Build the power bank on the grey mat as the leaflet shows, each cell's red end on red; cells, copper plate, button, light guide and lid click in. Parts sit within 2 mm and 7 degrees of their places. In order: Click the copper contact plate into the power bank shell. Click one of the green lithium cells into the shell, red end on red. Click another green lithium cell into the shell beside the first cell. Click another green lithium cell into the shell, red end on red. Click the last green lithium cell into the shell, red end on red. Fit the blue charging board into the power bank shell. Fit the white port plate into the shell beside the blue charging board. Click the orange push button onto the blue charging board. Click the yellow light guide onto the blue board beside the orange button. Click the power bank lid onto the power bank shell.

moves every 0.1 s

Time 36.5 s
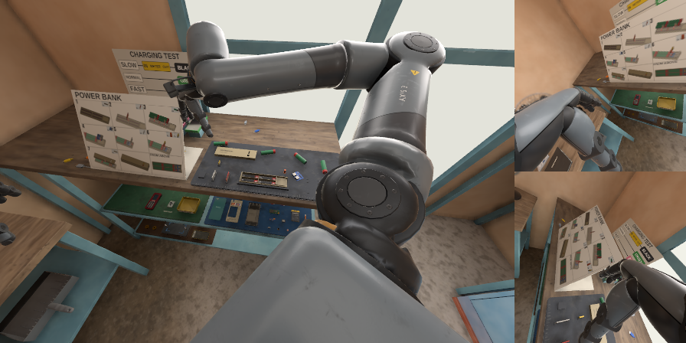C549 R456572358499600500431500572096t517487622i529606623m506607625r482607621e565529335 L383572287500600500569500428096t517513622i529394623m506393625r482393621e382565188 E456549

R500488500e500488500 L500488500e500488500
R500483500e500483500 L500483500e500483500
R501478499e500481500 L501479499e500480501
R500474499e500478500 L501474499e499477502
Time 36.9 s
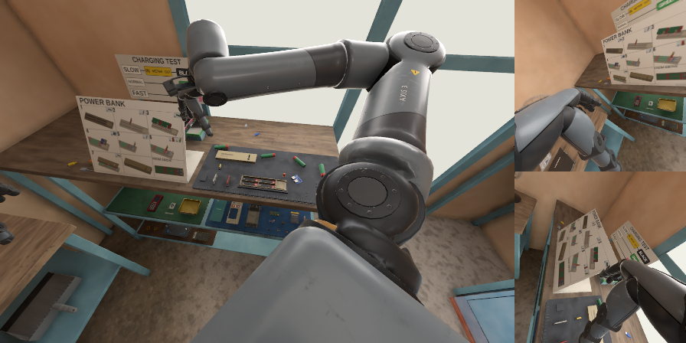C549 R456571358499600500431499572096t517487622i529606623m506607625r482607621e565529335 L383572286500600500569500428096t517513622i529394623m506393625r482393621e382564188 E456549

R500477500e500479500 L500476500e500478501
R500478500e500479500 L499478500e500479501
R500481500e500479500 L500481500e500480500
R500480500e500480500 L500480500e500480500
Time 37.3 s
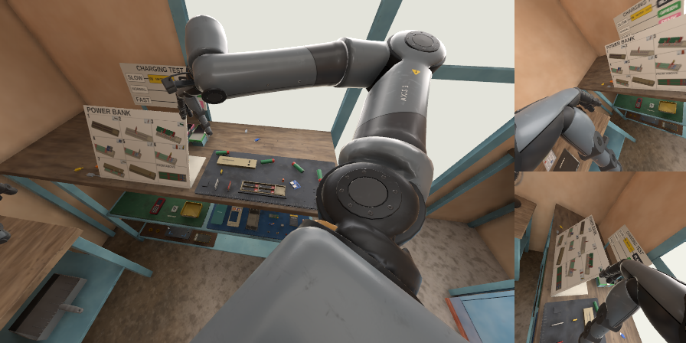C549 R456570358499600500431500572096t517487622i529606623m506607625r482607621e565528335 L383571286500600500569500428096t517513622i529394623m506393625r482393621e382564188 E456549

R500479500e500480500 L500479500e500480500
R501481500e500480500 L501480500e500480500
R500480500e500479500 L501480500e500479500
R500479500e500479500 L500480500e500479500
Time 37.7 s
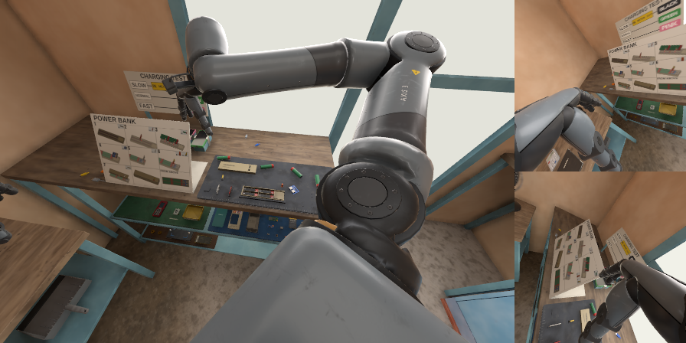C549 R456570358499600500431500572096t517487622i529606623m506607625r482607621e565528335 L383571287500600500569500428096t517513622i529394623m506393625r482393621e382564188 E456549

R500479500e500480500 L500479500e500479500
R500480500e500480500 L500479500e500480500
R500480500e500480500 L500480500e500480500
R500480500e500480500 L500481500e500480500
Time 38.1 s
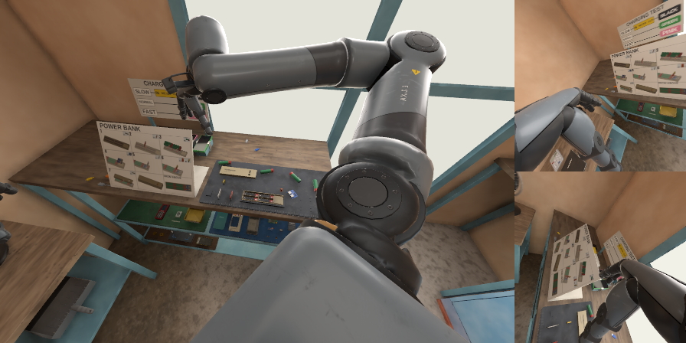C549 R456570358499600500431500572096t517487622i529606623m506607625r482607621e565528335 L383571287500600500569500428096t517513622i529394623m506393625r482393621e382564188 E456549

R500480500e500480500 L500481500e500480500
R500481500e500480500 L500480500e500481500
R500480499e500480500 L500480499e500481500
R500482499e501481500 L500483499e500482499
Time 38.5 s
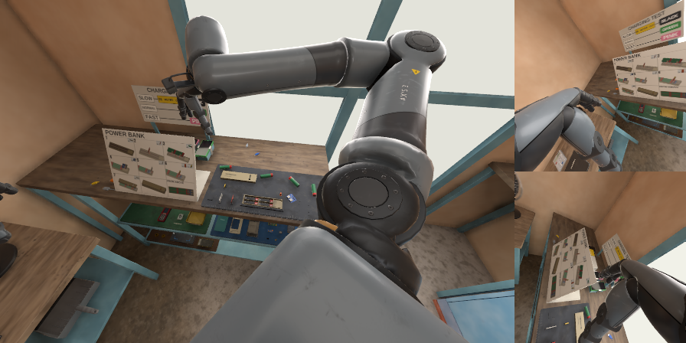C549 R456570358499600500431500572096t517487622i529606623m506607625r482607621e565528335 L383571287500600500569500428096t517513622i529394623m506393625r482393621e382564188 E456549

R501487500e501483500 L500487500e501483498
R501494500e501489500 L500493500e501489498
R500498500
hold
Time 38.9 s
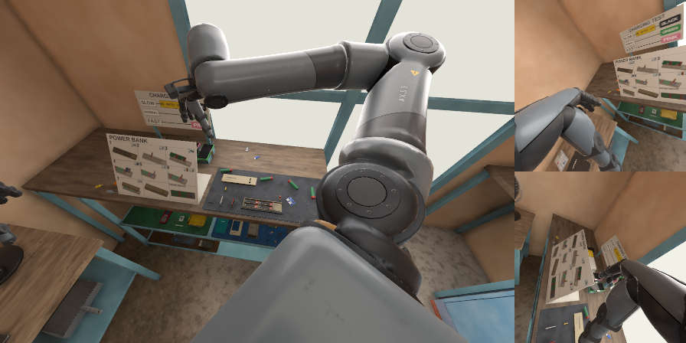C549 R456572358499600500431500572096t517487622i529606623m506607625r482607621e565529336 L383573287500600500569500428096t517513622i529394623m506393625r482393621e382565188 E456549

hold
hold
hold
hold
Rr501492501
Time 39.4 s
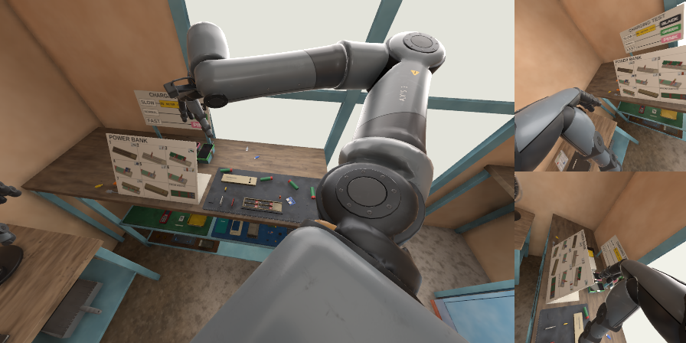C549 R456572358499600500431500572096t517487622i529606623m506607625r482607621e565529335 L383573286500600500569500428096t517513622i529394623m506393625r482393621e382565188 E456549

Rr503463497
Rr505438472
Rr504447451
Rr501473456
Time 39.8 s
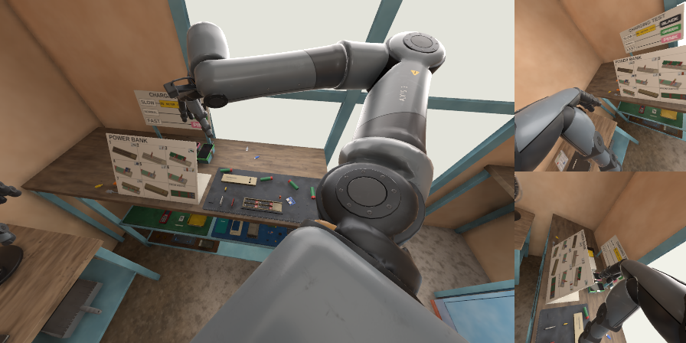C549 R456572358499600500431500572096t517487622i529606623m506607625r487541584e565529335 L383573286500600500569500428096t517513622i529394623m506393625r482393621e383565188 E456549

Rr500494476
hold
Rr500500495
R501506500500499500500t500505502i499495501m500494500r500501496
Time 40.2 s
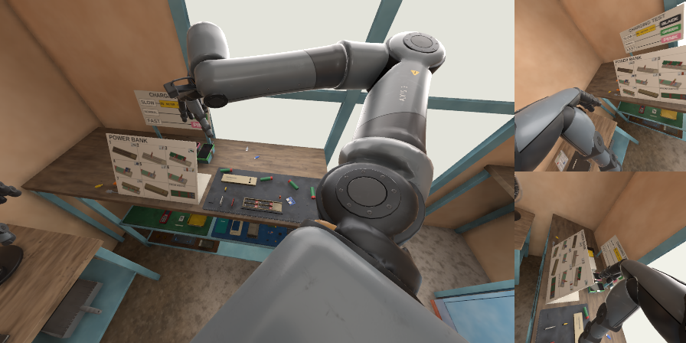C549 R456572358499600500431499572096t517487622i529606624m506607625r487540569e565529335 L383573286500600500569500428096t517513622i529394623m506393625r482393621e382565188 E456549

R503517500500496500500t500511502i499489501m500489500
R506529500500493500500t500511502i499489501m500488500
R507540500500491500500t500510500i499488500m500488500
R509547500500490500500t500510500i499489500m500488500
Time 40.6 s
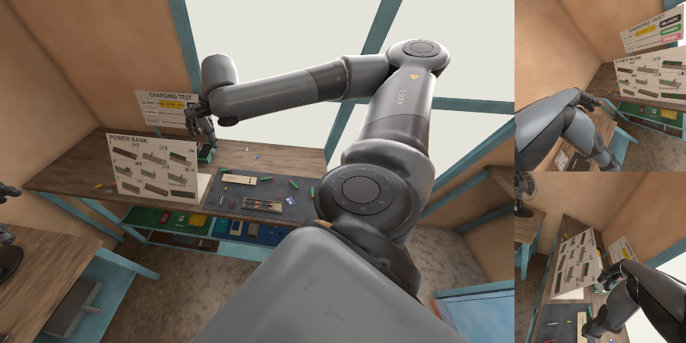C549 R458587358500600500423500564074t517501624i528590625m506592625r487540567e568531334 L383573286500600500569500428096t517513622i529394623m506393625r482393621e382565188 E456549

R509548500500490500500t500510500i499489500m500488500
R508548500499490500500t500511500i499489500m500488500
R508549500499489501500t500510500i499489500m500488500
R509550500500489501500t500509500i499488500m500488500
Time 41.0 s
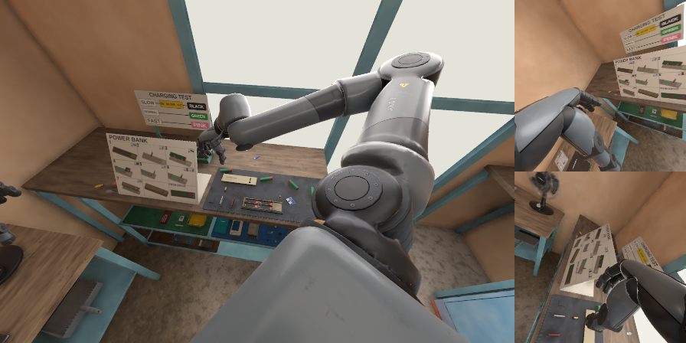C549 R462608358500600500414500551046t517513624i526576625m506576625r487540567e570535334 L383573286500600500569500428096t517513622i529394623m506393625r482393621e383565188 E456549

R509549500500490500500t500509500i499488500m500488500
R509549500500490500500t500509500i499488500m500488500
R509549501500489500500t500510500i499494500m500495500
R509549501500489501500t500511500i500496500m500496500e495516505
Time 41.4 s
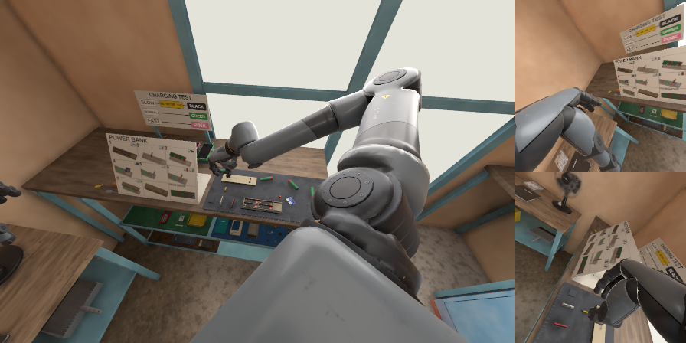C549 R466630358500600500407500536023t517524624i525564625m506565625r487540567e569543336 L383573286500600500569500428096t517513622i529394623m506393625r482393621e382565188 E456549

R508549500500490501500t500509498i499494498m500494498r500500499e492517506 L500500500
R508548500500490500500t500501500i500499500m500498500e492520506
R508547500500490500500t500502500i500499500m500499500
R508546500500492500500t501514496i500495498m500495498r500500498
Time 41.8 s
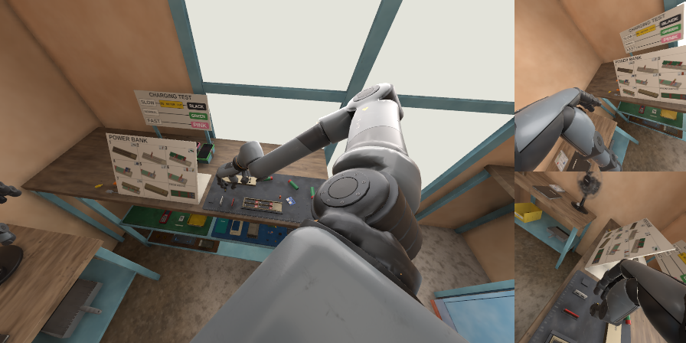C549 R470651358500600499402500521015t517530624i525561625m506561624r487540566e566551338 L383572287500600500569500428096t517513622i529394623m506393625r482393621e383565188 E456549

R505541500500494501500t500502500i500501500m500501500r500500501
R503534500500496500500r500500501
R501525500
R500515500
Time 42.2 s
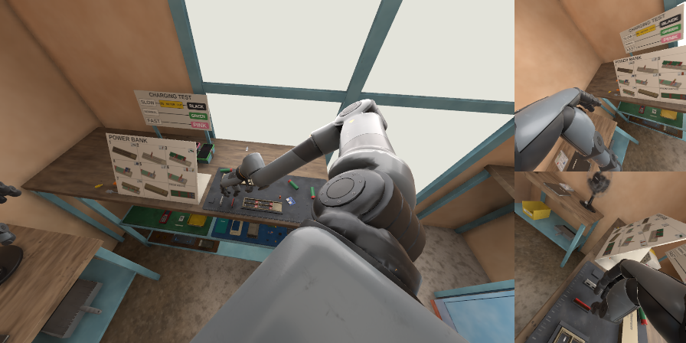C549 R471665358501600499401501516014t517532623i525562625m506562624r487540567e562560339 L383572286500600500569500428096t517513622i529394623m506393625r482393621e382565187 E456549

hold
R500501500
hold
hold
hold
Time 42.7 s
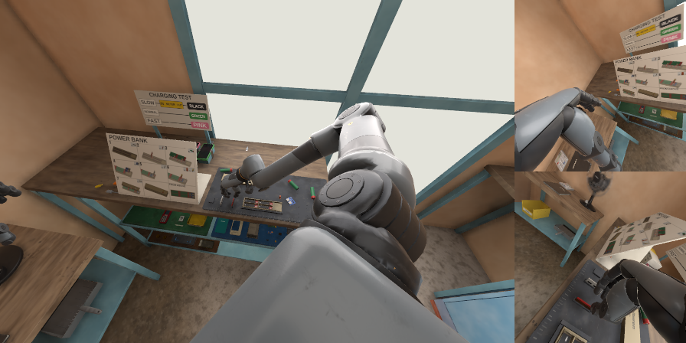C549 R471666358500600499401501516014t517531624i525562625m506562624r487540567e562562339 L383572287500600500569500428096t517513622i529394623m506393625r482393621e382565188 E456549

R500508495
R500517491500499500500
R500520492
R500516496
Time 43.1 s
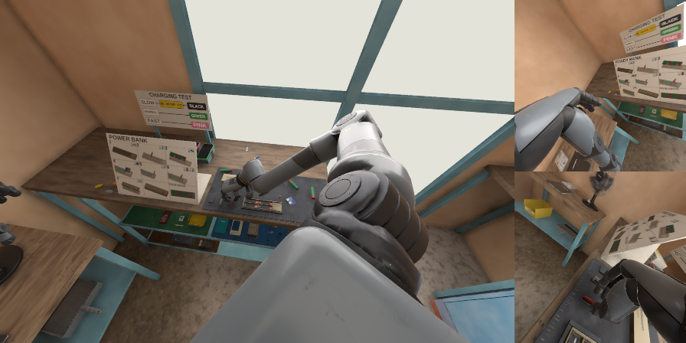C549 R471671356501600499401501515014t517531624i525562625m506562624r487540567e562568338 L383572287500600500569500428096t517513622i529394623m506393625r482393621e382565188 E456549

R500510499
hold
hold
hold
hold
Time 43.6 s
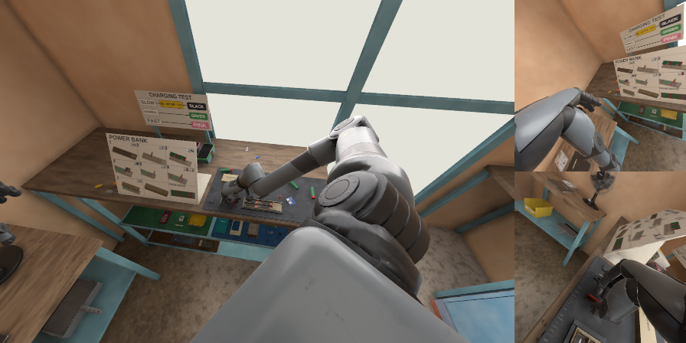C549 R471674355500600499401501516014t517531624i525562625m506562624r487540567e562570338 L383572287500600500569500428096t517513622i529394623m506393625r482393621e382565188 E456549

hold
R501500500
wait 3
Rt500505500i500495500m500496500
hold
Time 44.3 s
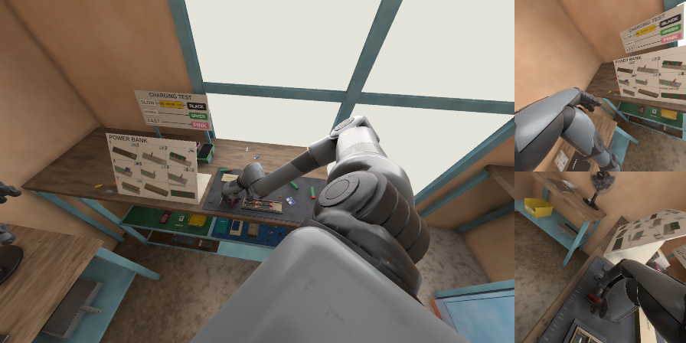C549 R471674355500600499401501516013t517532624i525562625m506562624r487540567e562570338 L383572287500600500569500428096t517513622i529394623m506393625r482393621e382565188 E456549

Rt500505500i500495500m500495500
Rt500505500i500495500m500495500
Rt500504500i500495500m500495500
Rt500505500i499494500m500495500
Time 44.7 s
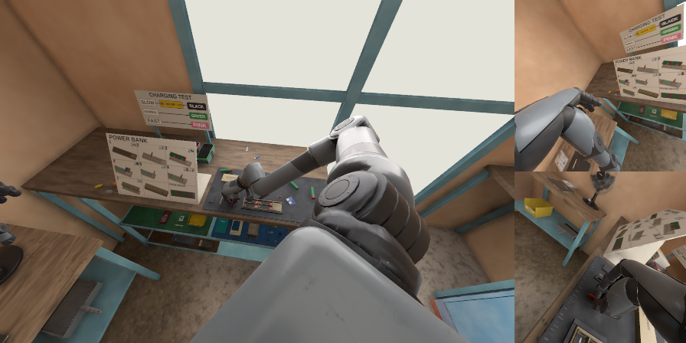C549 R471674355501600499401501516001t517538624i524555625m506555625r487540567e562570338 L383572287500600500569500428096t517513622i529394623m506393625r482393621e382565188 E456549

Rt500503499i500498499m500499499
Rt501509497i500496498m500498498r500500498
Rt502515494i500494497m500495497r500500497
Rt502515494i499493497m500494497
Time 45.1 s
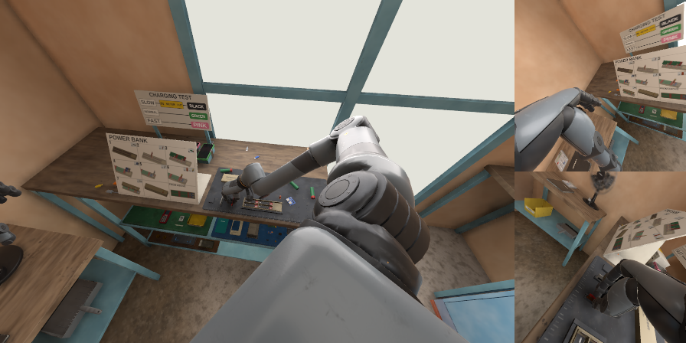C549 R471674355501600499401501516000t517540623i524554625m506555624r487540565e562570338 L383572287500600500569500428096t517513622i529394623m506393625r482393621e382565188 E456549

R500494500i499491497m500493497r500500497
R500485500r500500497
R507475499501500499500r500500497
R519468497502500496500r500500497
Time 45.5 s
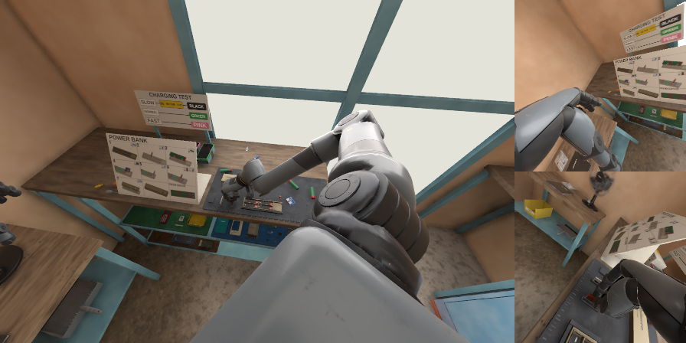C549 R472668355501600500401501516000t517540623i524554625m506554624r487540561e564565338 L383573286500600500569500428096t517513622i529394623m506393625r482393621e383565187 E456549

R535473496503501493500
R549487495505501491500t502514495r500501497
R553502494505501490500
R547512495504500491500
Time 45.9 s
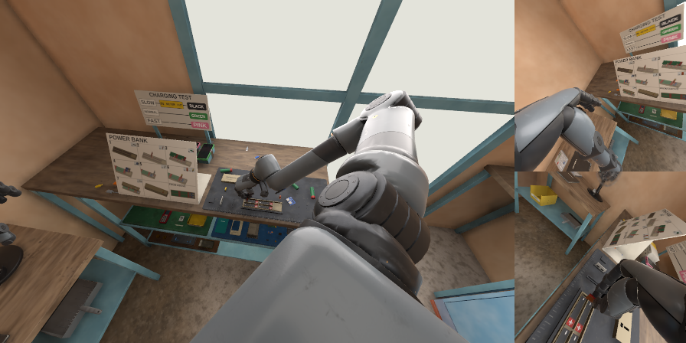C549 R491661354513599507402512518000t517540623i524554625m506554624r487541558e574552334 L383572287500600500569500428096t517513622i529394623m506393625r482393621e382565188 E456549

R533517497502500493500r500501499
R516519499
R504515500
R500507500
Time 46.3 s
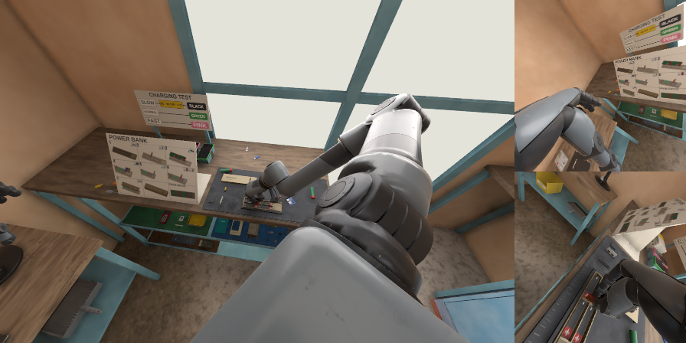C549 R500668353519598509403518518000t517540623i524554625m506554624r487542557e576554332 L383572286500600500569500428096t517513622i529394623m506393625r482393621e382565188 E456549

hold
hold
R500499499501500500500
hold
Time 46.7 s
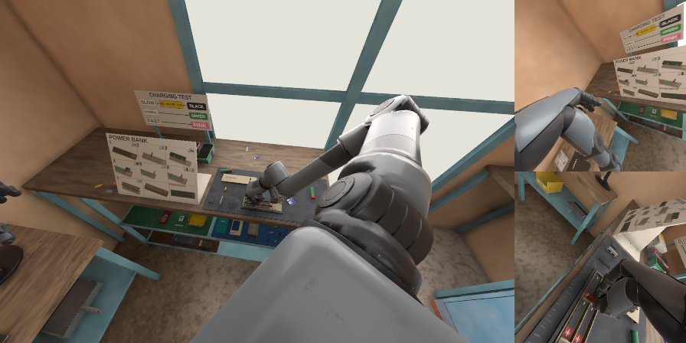C549 R500669353519598509403518518000t517540623i524554625m506554624r487542557e576555332 L383572287500600500569500428096t517513622i529394623m506393625r482393621e382565188 E456549

R500500500
hold
hold
R500501500499500501500
R500503501498499502500
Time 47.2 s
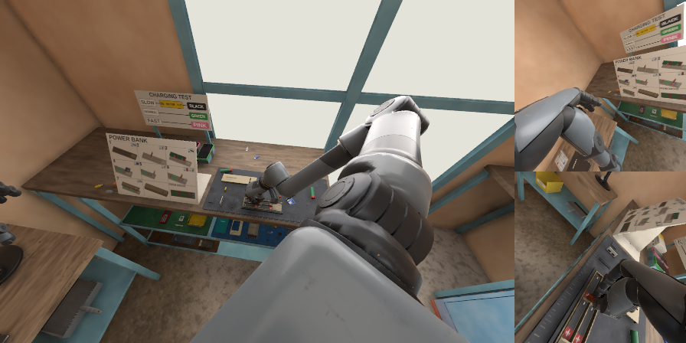C549 R500669353519598509403517518000t517540623i524554625m506554624r487542557e576555332 L383572287500600500569500428096t517513622i529394623m506393625r482393621e382565188 E456549

R501504502498499503500
R500504502
R500503500
R500502498
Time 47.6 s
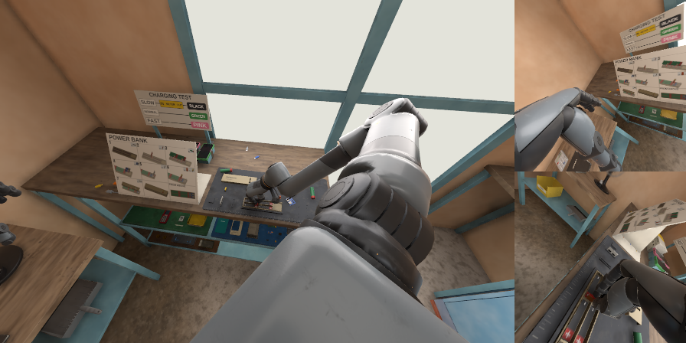C549 R500671353516598507402515517000t517540623i524554625m506554624r487542557e576556332 L383572286500600500569500428096t517513622i529394623m506393625r482393621e382565188 E456549

R500502497499500500500
R499502498
R499502500498500500500
R499501501497500500500
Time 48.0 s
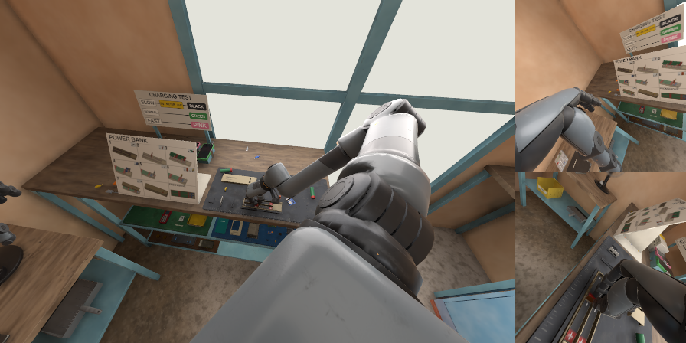C549 R500671353516599505402515516000t517540623i524554625m506554624r487542557e576556332 L383572287500600500569500428096t517513622i529394623m506393625r482393621e382565188 E456549

R499501501
R498501501498500500500
R499501501498500503500
R501501501498500508500
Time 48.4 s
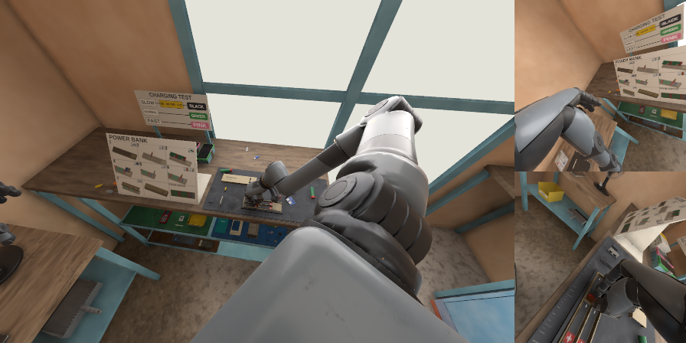C549 R499672353514599502402514516000t517540623i524554625m506554624r487542557e575556333 L383573287500600500569500428096t517513622i529394623m506393625r482393621e383565188 E456549

R503501500498500510500
R504501501498500509500
R504502501498500508500
R503502501498500508500
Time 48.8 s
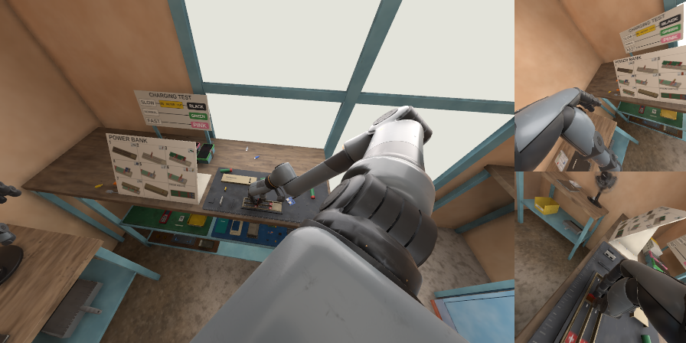C549 R500672353501600499401501515000t517540623i524554625m506554624r487542557e580560329 L383572287500600500569500428096t517513622i529394623m506393625r482393621e382565188 E456549

R503501501499500506500
hold
hold
Ri499490496r500501499
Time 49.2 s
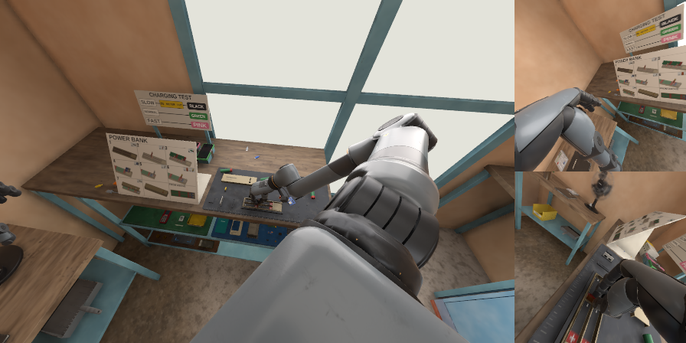C549 R501672353496600498401496515000t517540623i524554625m506554624r487542557e582562327 L383572287500600500569500428096t517513622i529394623m506393625r482393621e382565188 E456549

R501500500
R500500500
hold
hold
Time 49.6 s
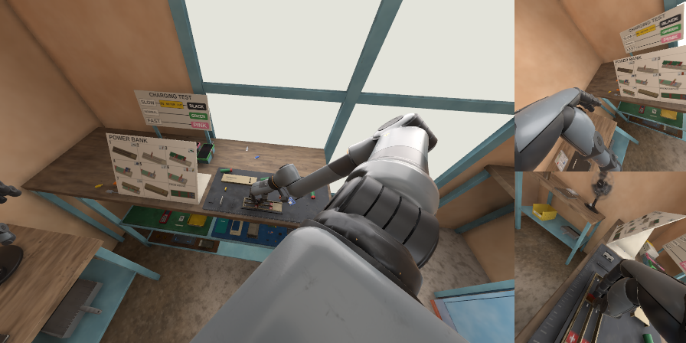C549 R501673353496600498401496515000t517540623i524554625m506554624r486543556e582562326 L383572287500600500569500428096t517513622i529394623m506393625r482393621e382565188 E456549

Rt502511496i499493497m500496498
Rt501504499i500497499m500498499
Rt500499500i500501500m500501500
Rt500499500i500501500m500501500
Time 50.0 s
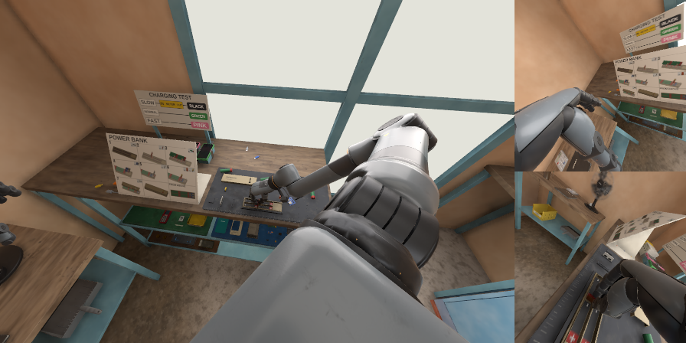C549 R501673353496600498401496515000t517539624i524555625m506554624r486543556e582562326 L383572287500600500569500428096t517513622i529394623m506393625r482393621e382565188 E456549

Rt500499500i500502500m500502500
Rt500498500i500502500m500502500
Rt500497500i500503500m500503500
Ri500504500r500499501
